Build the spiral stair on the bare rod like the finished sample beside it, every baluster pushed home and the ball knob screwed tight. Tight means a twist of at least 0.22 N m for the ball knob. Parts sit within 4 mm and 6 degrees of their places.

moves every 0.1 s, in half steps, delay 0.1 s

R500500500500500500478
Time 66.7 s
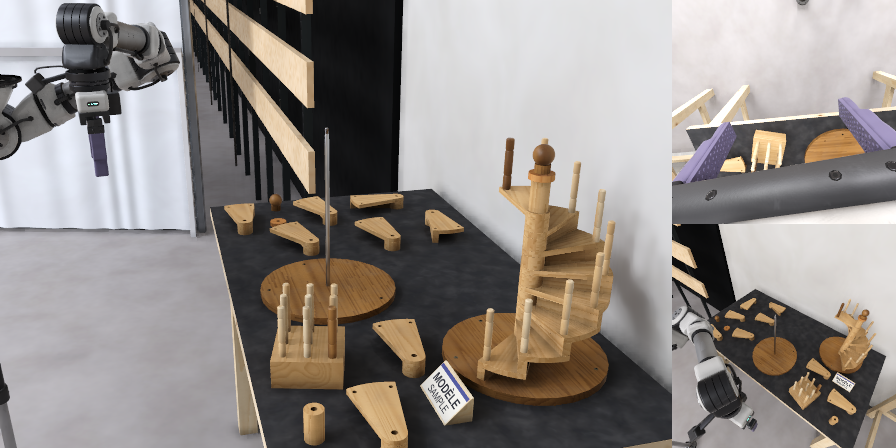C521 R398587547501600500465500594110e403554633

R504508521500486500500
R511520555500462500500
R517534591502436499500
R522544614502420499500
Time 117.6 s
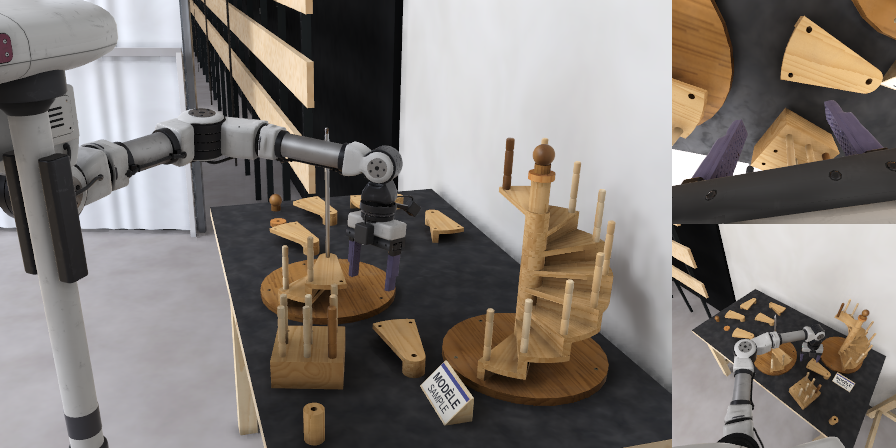C521 R519654565494599490581499442084e435587593

R546528461497412502500
R547532463497412499500
R547538463497414499500
R540546470497428499500e519532481
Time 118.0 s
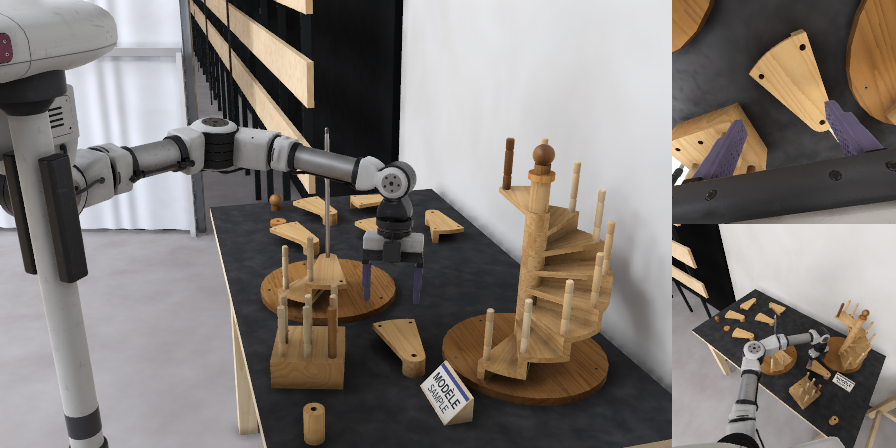C521 R528661558500599486600499499084e441591589

R528556480497452499500
R514550491499476498500
R503528498
R500506500500498500500
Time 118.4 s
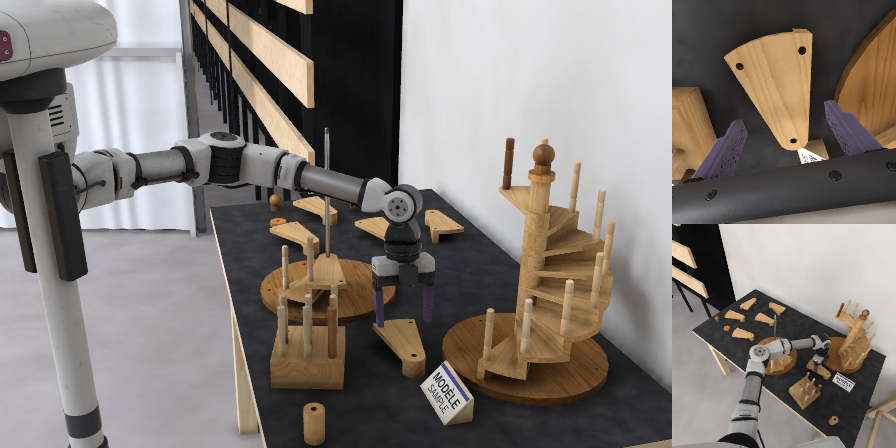C521 R532670555504599485598499521084e444597586

hold
R500500500
R501504497
R503520482
R506540465
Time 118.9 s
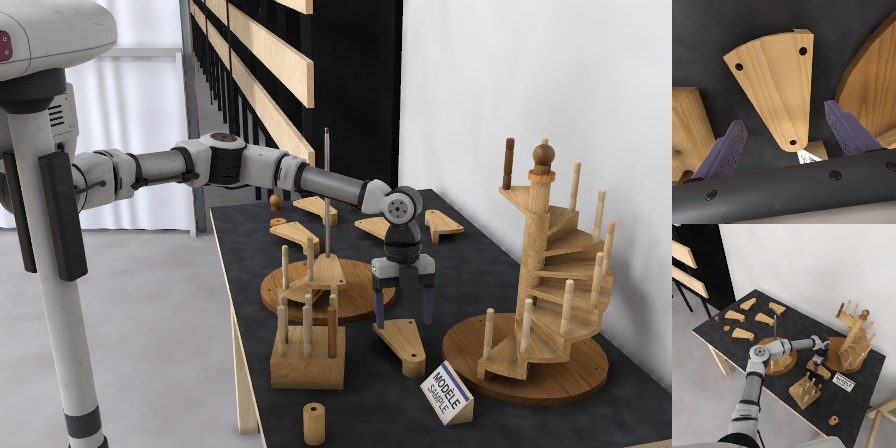C521 R532670555504599485598499521084e444597586

R507550467
R504546481
R501528494
hold
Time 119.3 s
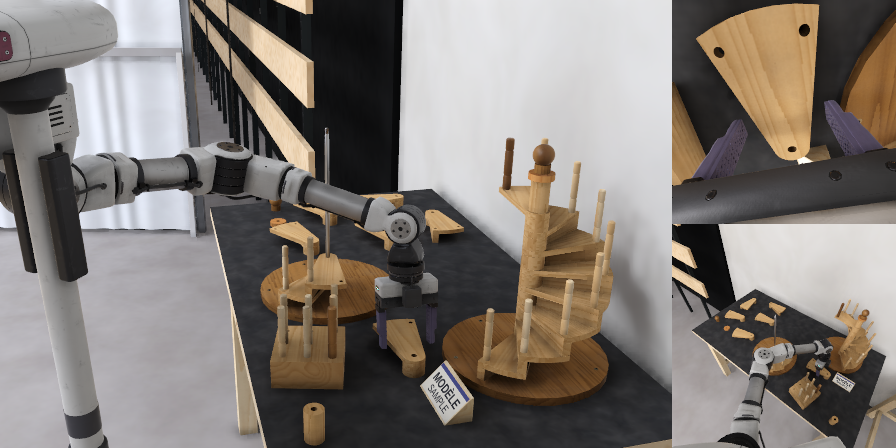C521 R533679550504599485598500521084e446602583

hold
hold
R500500500500500500460
R500500500500500500460
R500500500500500500460
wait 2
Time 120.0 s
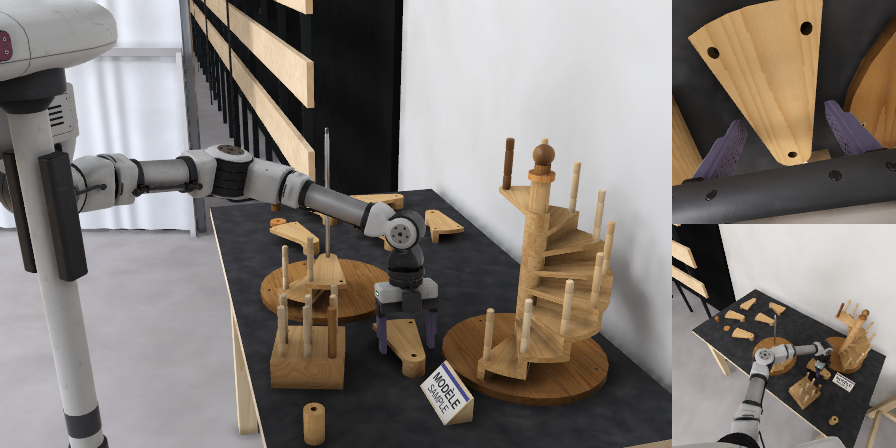C521 R533679549504599485598499521075e446602583

R500500500500500500460
R500500500500500500490
R500500500500500500490
R498482501500502500490
R498446504500504500500
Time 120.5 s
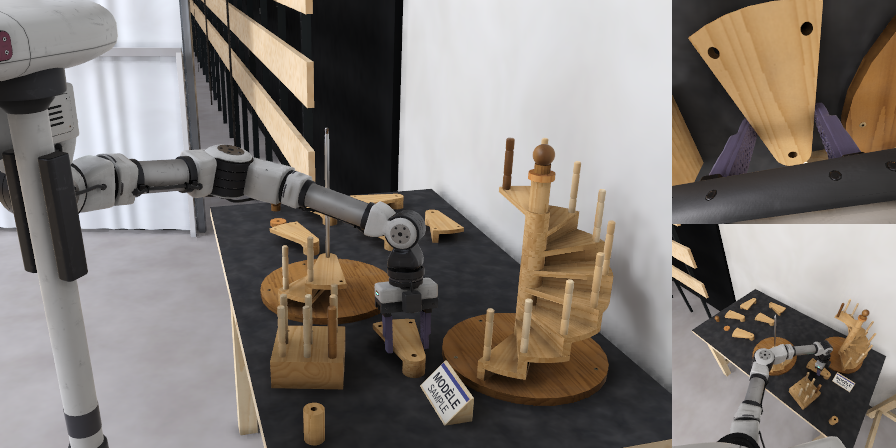C521 R533679549504599485598499521060e446602583

R492408514499522498500
R483386532500548500500
R473380548500572500500
R469380555500584500500
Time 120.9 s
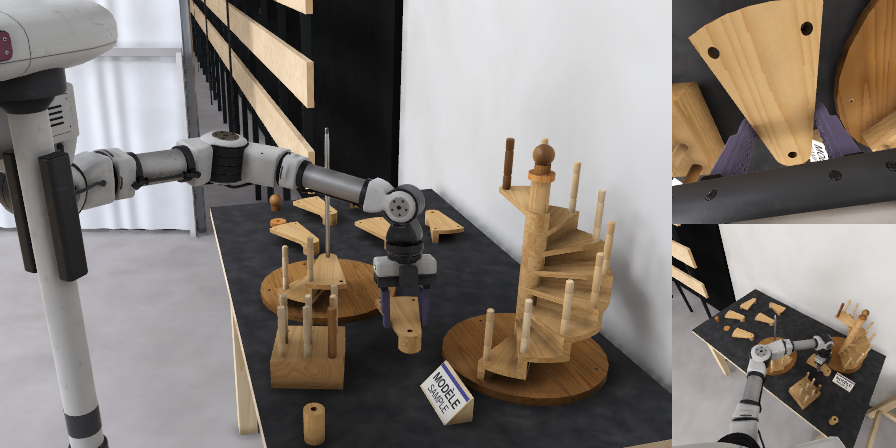C521 R531661554501599485600499500060e443591587

R466382559500588500500
R466382559501588502500
R466382559501588502500
R466382559501590502500
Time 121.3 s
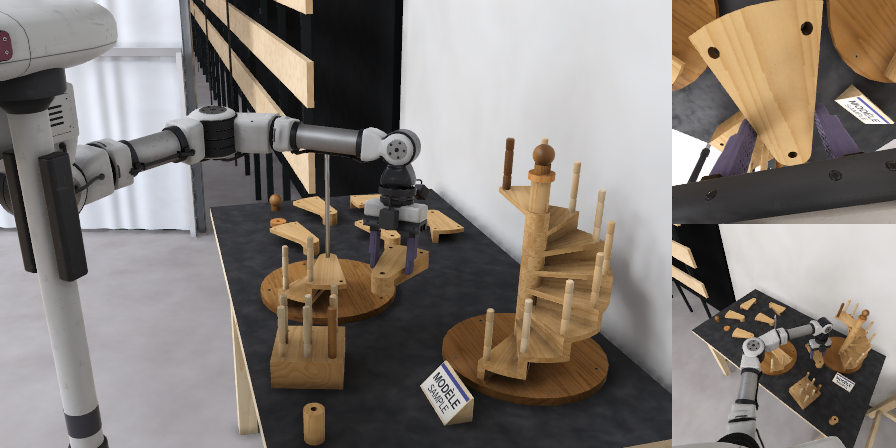C521 R524638565492599487582499443060e439580589

R467382564500590500500
R469382563500590500500
R469382560500590500500e483428492
R469382560501590502500e481428488
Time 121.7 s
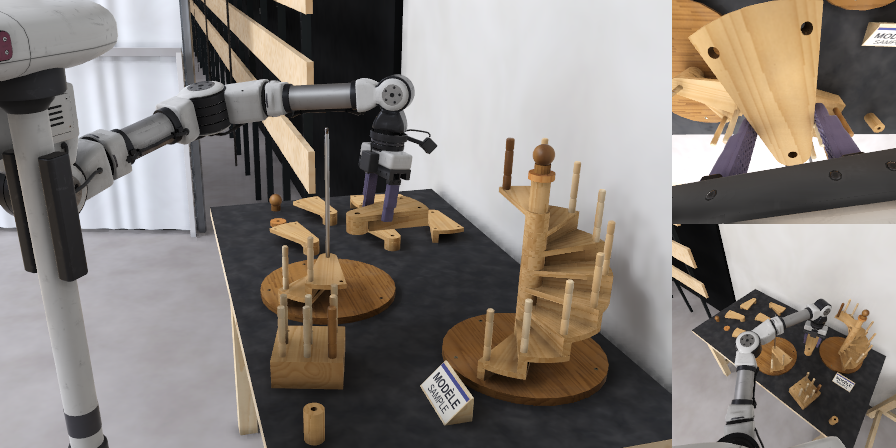C521 R517615577487599495533499406060e436567590

R467382564501588502500
R468386565500590500500
R467394568500590500500
R467400571501590502500
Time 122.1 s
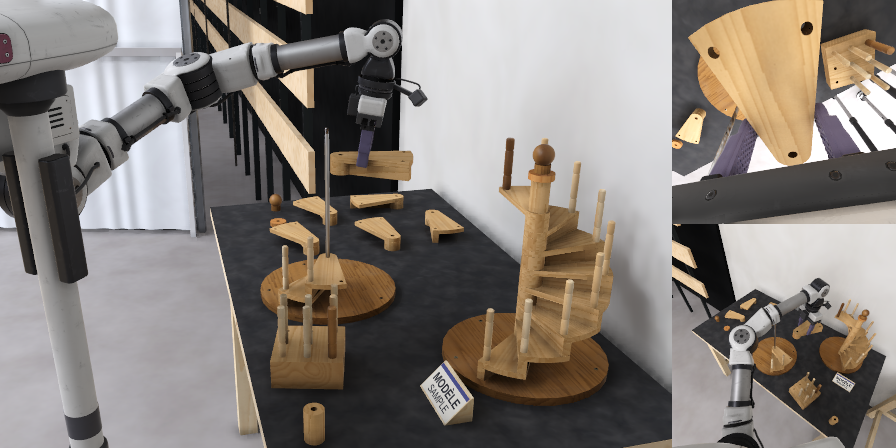C521 R511592589486599504472500404060e431556588

R462418578501588502500
R457442589500588500500
R459478588500574500500
R469510567500554500500
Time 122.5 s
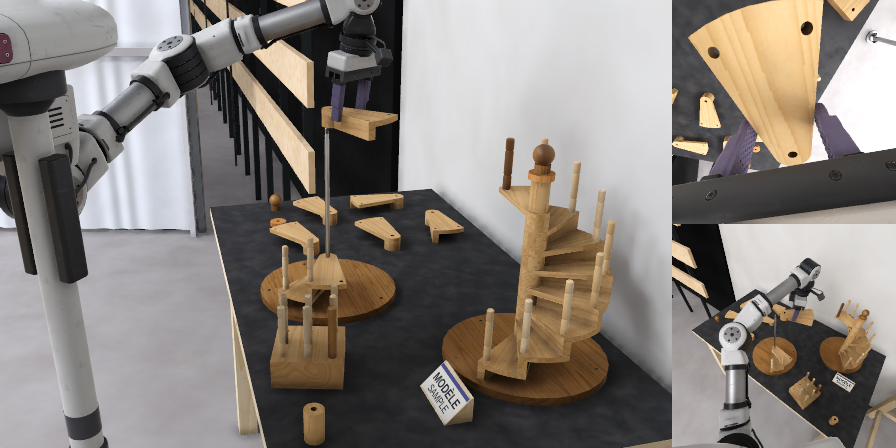C521 R503577606491599512422501437060e423551591

R483526537501530502500
R492520514501514502500
R499508503500504500500
R500502500
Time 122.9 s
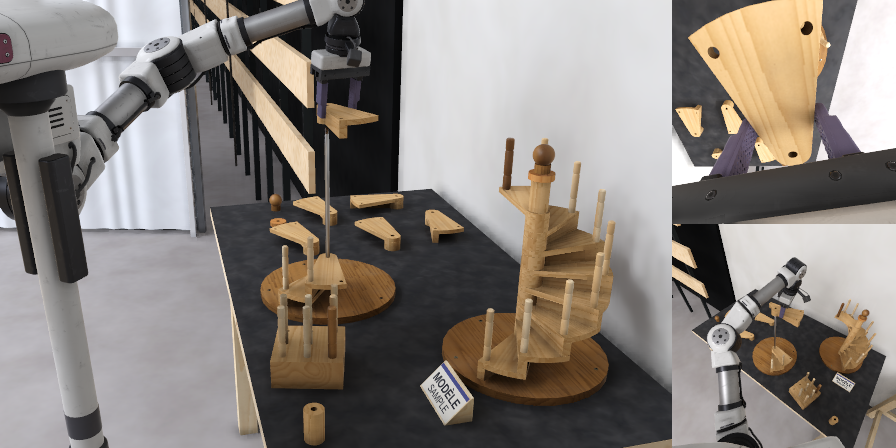C521 R499580612493599514412500453060e419553594

hold
hold
R500506500
R497512499
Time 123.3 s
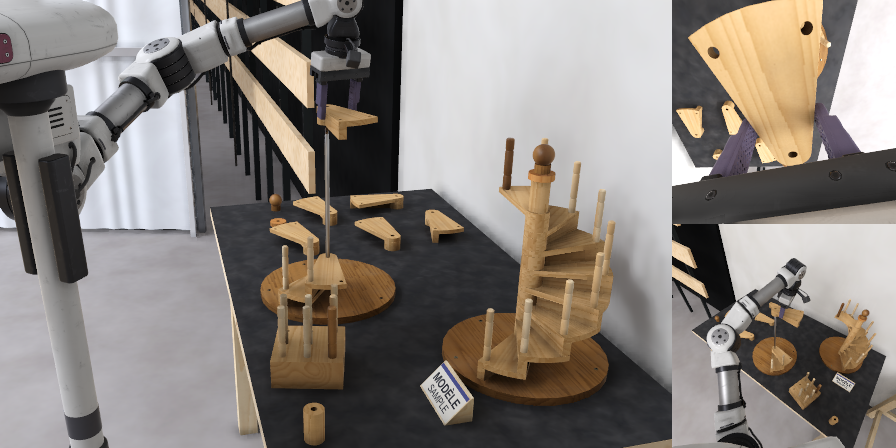C521 R499581612493599514412500453060e419553594

R498520501
R500524500
R500526500
R500526500
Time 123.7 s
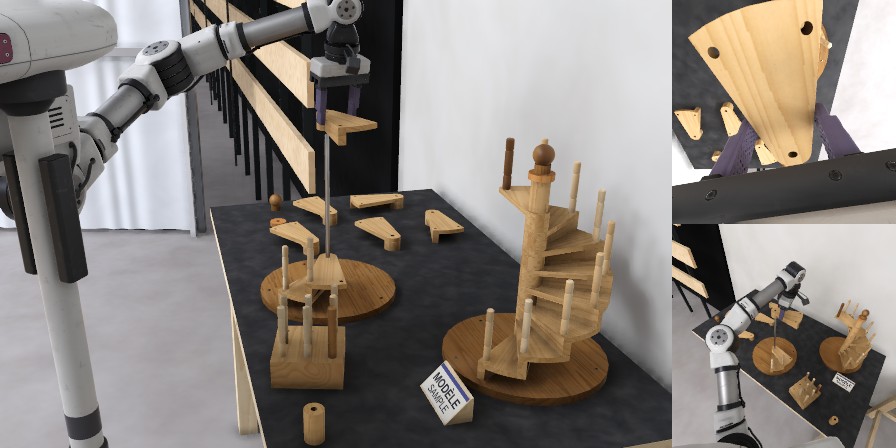C521 R499585613493599514412500453060e418556595

R500516500
R500506500
hold
hold
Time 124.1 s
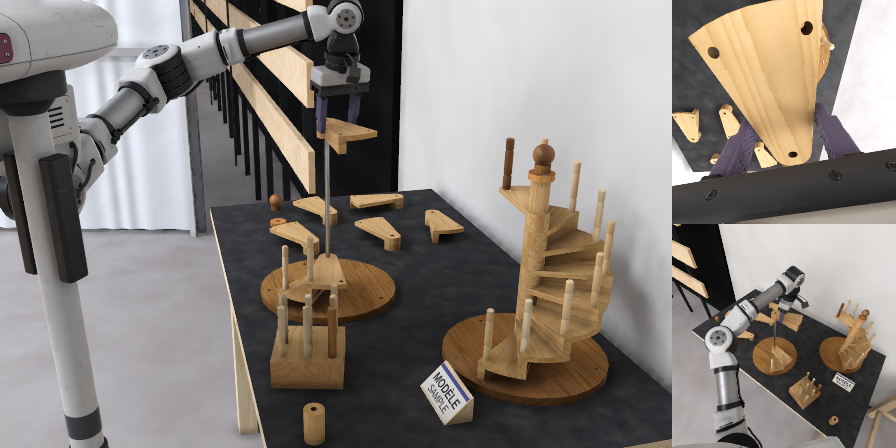C521 R499588613493599514412500453060e417557596

R500532500
R500566500
R498600501
R500608500
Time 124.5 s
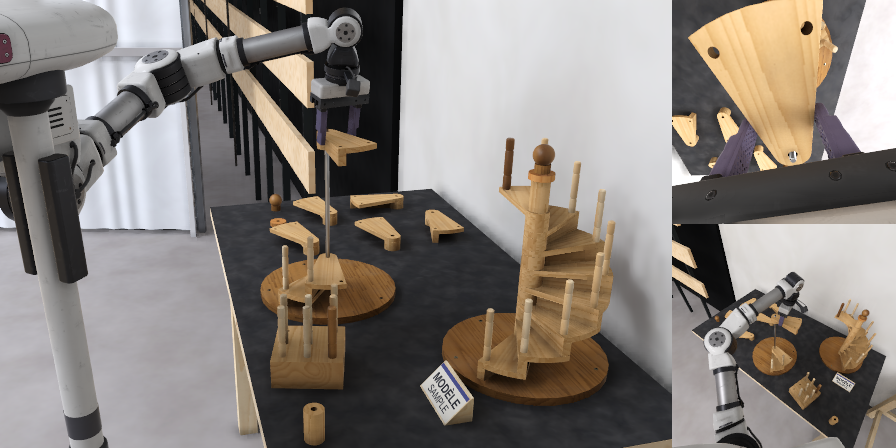C521 R499599613493599514412501453060e416562599

R498616501
R500616500
R500618500
R500618500
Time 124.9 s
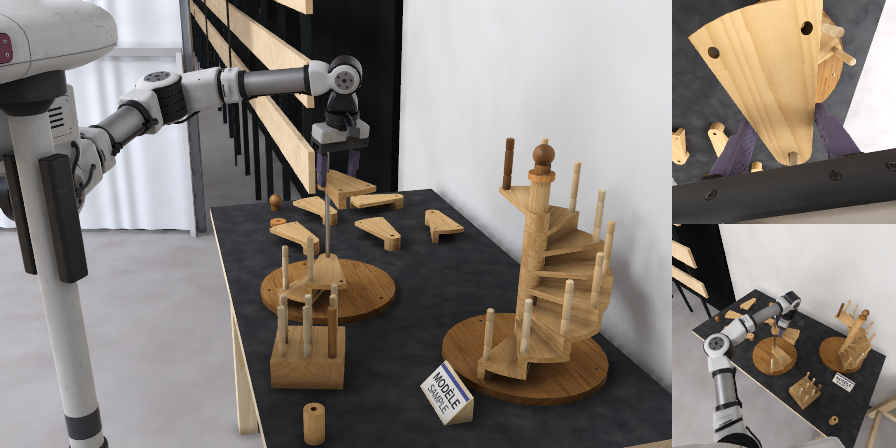C521 R499622613493599514412500453060e414573603

R500616500
R500614500
R500608500
R500598500
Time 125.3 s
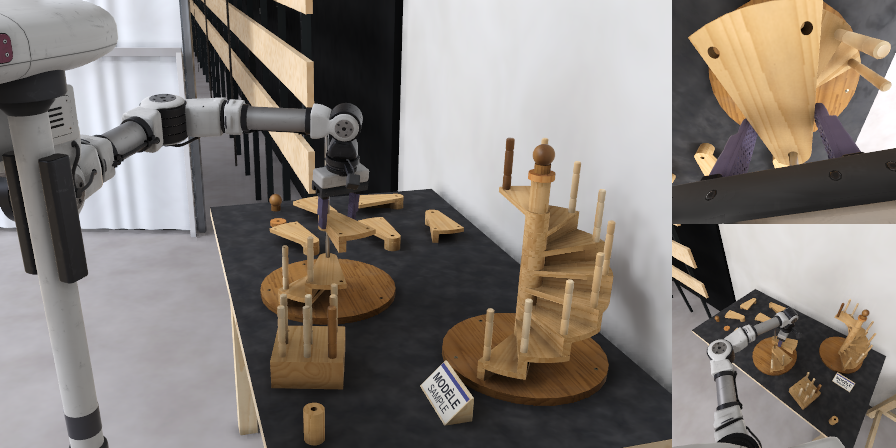C521 R500646613493599514412500453060e414584604

R500576500
R500552500
R500526500
hold
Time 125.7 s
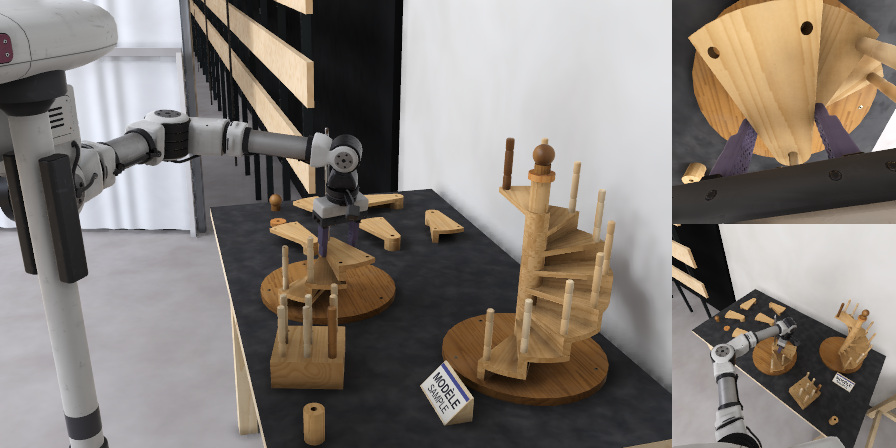C521 R500657613493599514412500453060e414590604

hold
R500500500500500500512
hold
hold
hold
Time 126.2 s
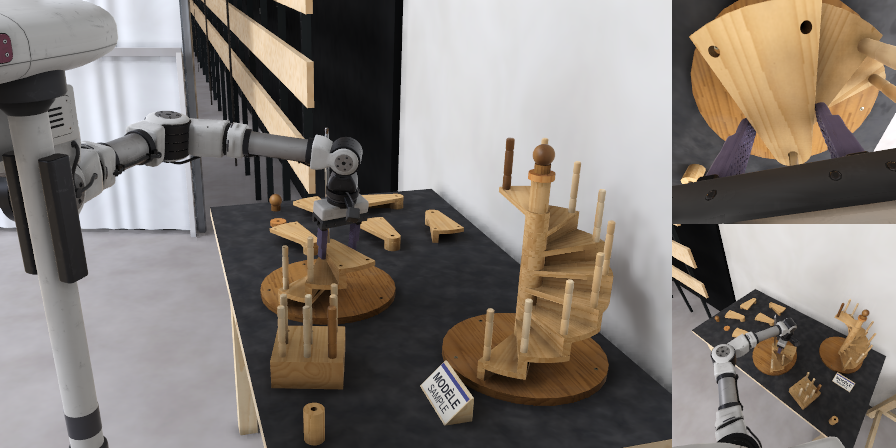C521 R500658613493599514412500453072e414590604

R499494498
R501466494e498492501
R508436483
R525436446496500498500
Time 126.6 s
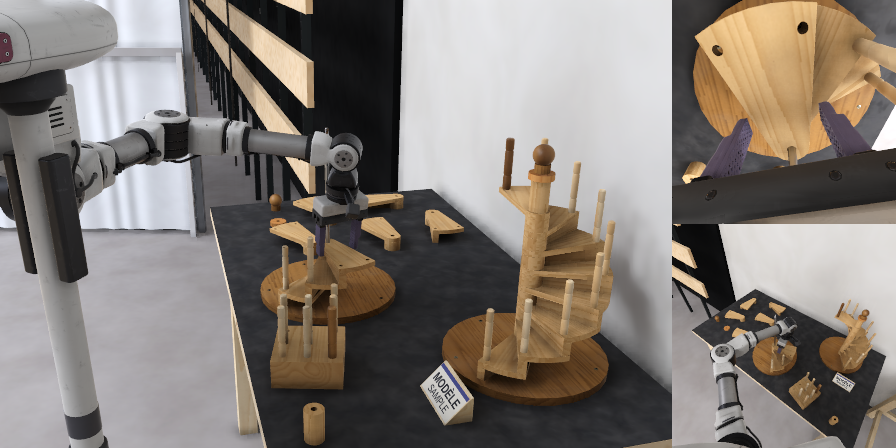C521 R500651612493599514412501453072e414588604

R535456407493500497500
R527472381493500497500
R505476374493500497500
R475478374493500497500
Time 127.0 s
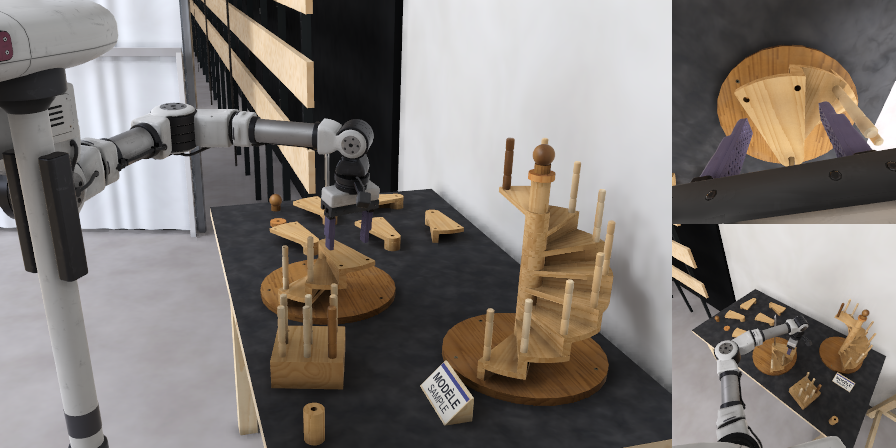C521 R505644591495599510412501453072e419585602

R453478378493500497500
R439478385492500495500
R430480390491500496500
R424480392492500498500
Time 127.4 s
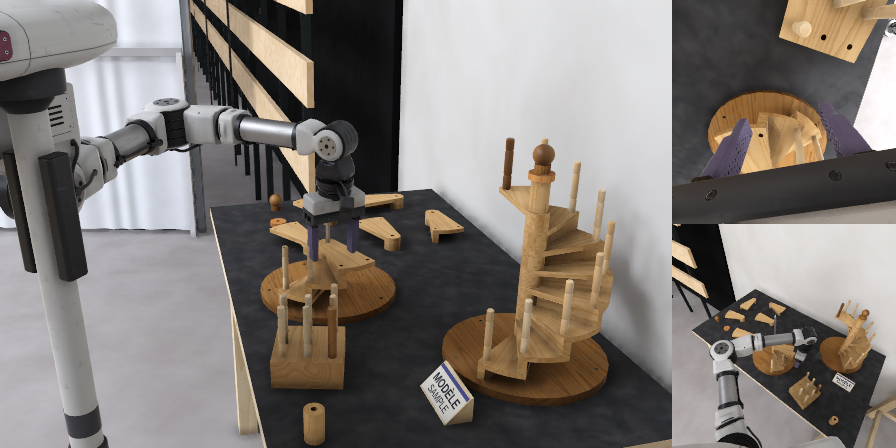C521 R494640567498600506412501453072e414583604

R421480394492500498500
R422484396492500498500e484502505
R427492404e492506503
R449518431494500499500
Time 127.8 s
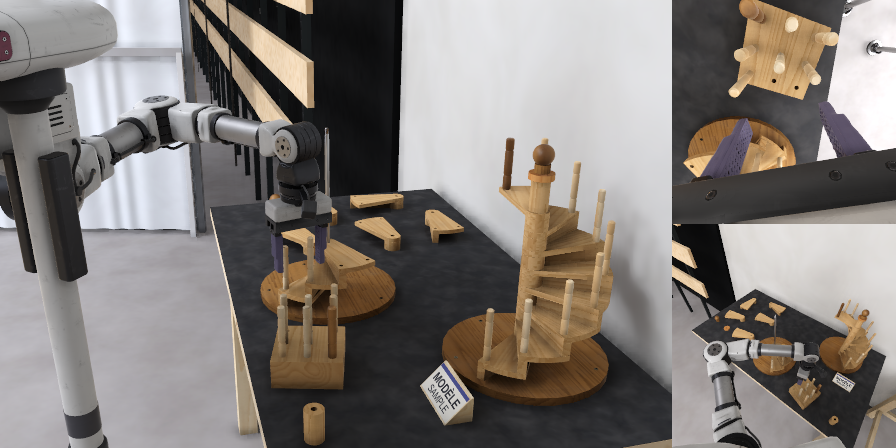C521 R479637547500600502412501453072e411582605

R474540462
R490536488
hold
hold
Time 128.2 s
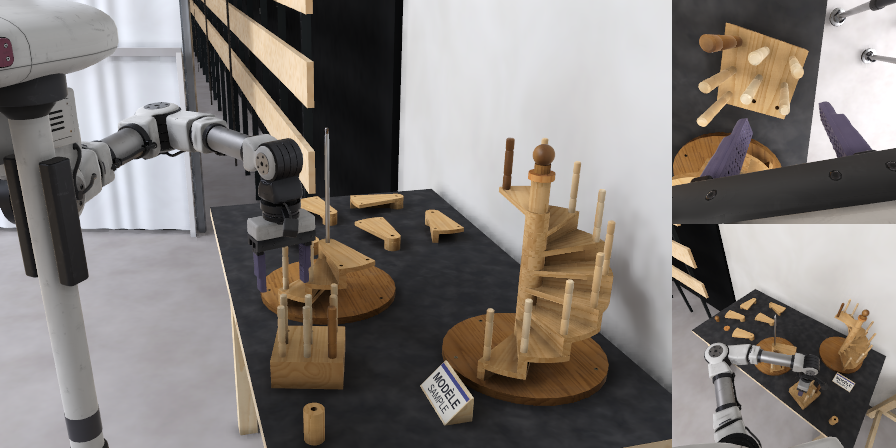C521 R475643542500600501412501453072e411586605

hold
R502528499500500500462
R502556499
R500568500
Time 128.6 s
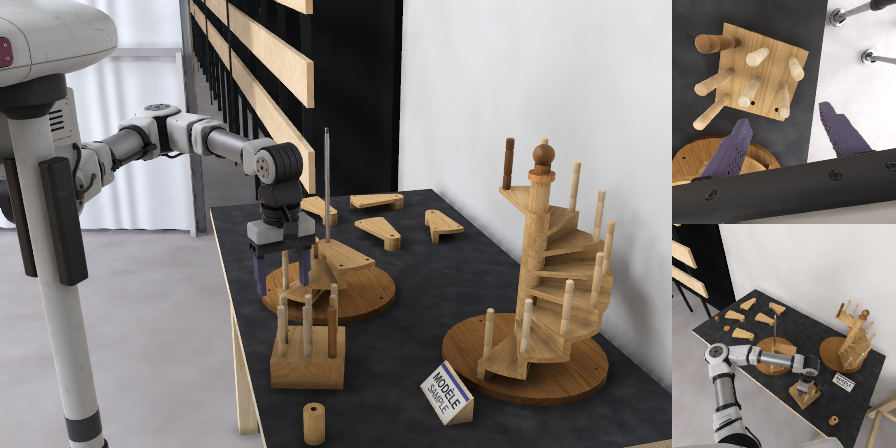C521 R475648542500600501412500453072e411588605

R500558500
R500534500
hold
hold
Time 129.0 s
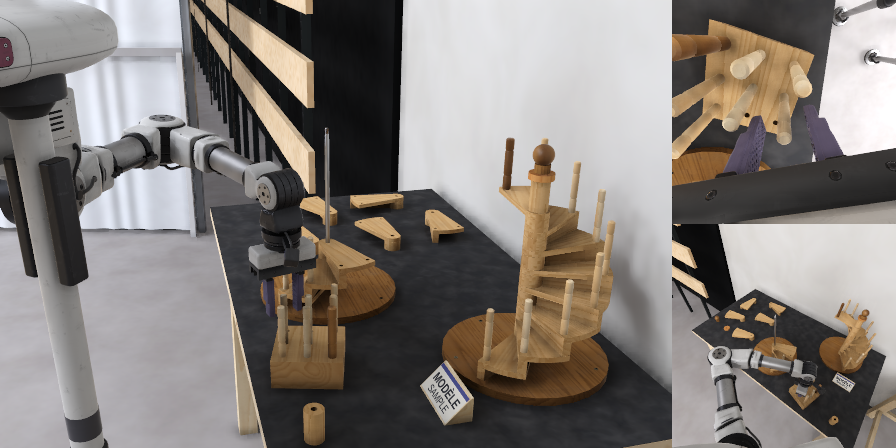C521 R475656542500600501412501453034e411592605

R500500500
hold
hold
hold
R500500500500500500466
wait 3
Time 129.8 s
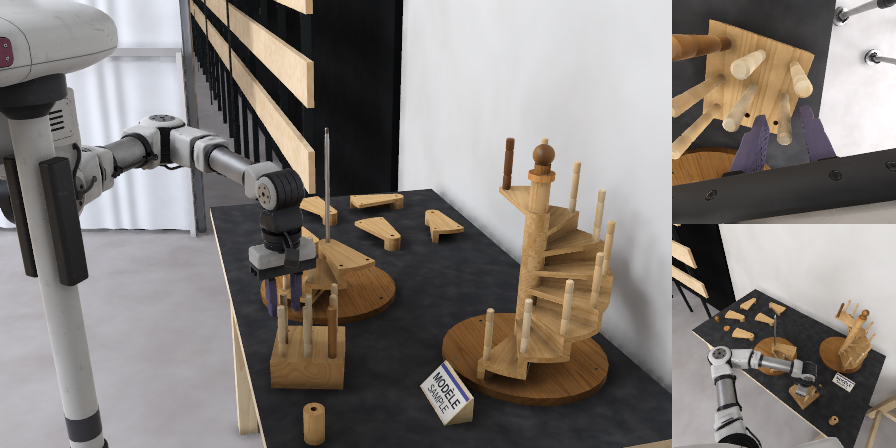C521 R475656542500600501412501453022e411592605

hold
hold
R500482500
R500448500
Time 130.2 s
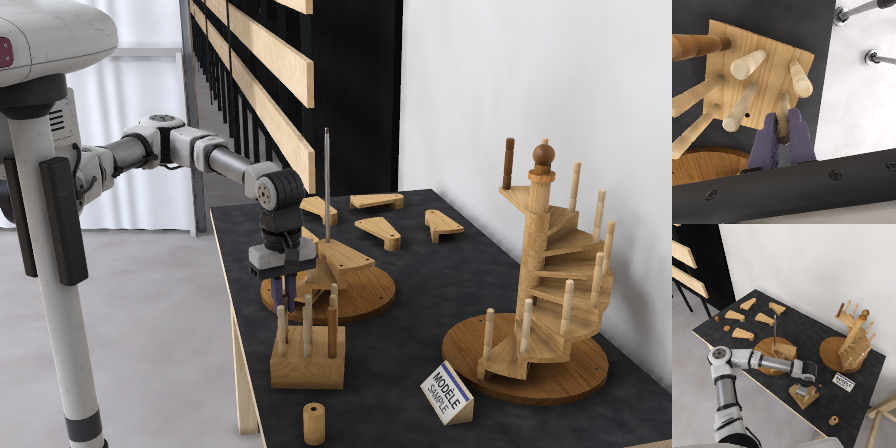C521 R475655542500600501412501453012e411591605

R503414508
R510394520
R524404546e487460501
R542430578e485478502
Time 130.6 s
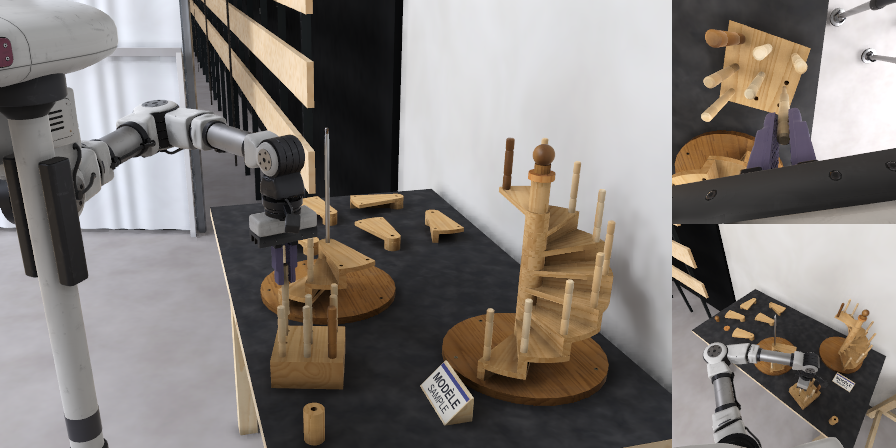C521 R477636546501600501412501453012e409582605

R554454603
R557464613
R559464612
R559466612
